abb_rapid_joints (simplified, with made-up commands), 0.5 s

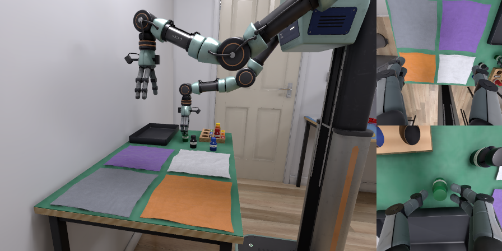R joints 25 5 57 4 -82 -92, 546 -280 68, 0 0 -100, 0 100 0, 43, tips 0 -31 146, 12 29 146, -12 30 147. L joints 45 -14 68 -11 -114 96, 613 126 315, 0 0 -100, 0 -100 0, 126, tips 0 75 145, 12 -74 147, -12 -74 147. Torso joints 861. Base. Camera 341 850 386, 16 -96 -24, -98 -17 2
T_ROB_R: MoveAbsJ [25.5,4.6,56.8,4.1,-82.2,-92.3], v10, fine, tool0;
T_ROB_R: g_MoveTo 43.4;
T_ROB_R: Set_thumb [0.0,-30.9,145.6];
T_ROB_R: Set_index [11.5,29.4,146.1];
T_ROB_R: Set_middle [-11.5,29.6,146.6];
T_ROB_L: MoveAbsJ [44.8,-13.9,68.4,-10.8,-113.6,95.6], v10, fine, tool0;
T_ROB_L: g_MoveTo 126.1;
T_ROB_L: Set_thumb [0.0,75.1,145.4];
T_ROB_L: Set_index [11.5,-74.1,146.5];
T_ROB_L: Set_middle [-11.5,-74.1,146.5];
Set_torso [861.4];
Set_base [0.0,0.0,0.0];

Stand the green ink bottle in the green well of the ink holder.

T_ROB_R: MoveAbsJ [25.5,4.6,56.5,4.0,-81.9,-92.3], v10, fine, tool0;
T_ROB_R: g_MoveTo 21.1;
T_ROB_R: Set_thumb [0.0,-18.7,145.6];
T_ROB_R: Set_index [11.5,18.3,146.7];
T_ROB_R: Set_middle [-11.5,17.3,146.6];
T_ROB_L: MoveAbsJ [44.9,-13.9,68.3,-10.7,-113.6,95.6], v10, fine, tool0;
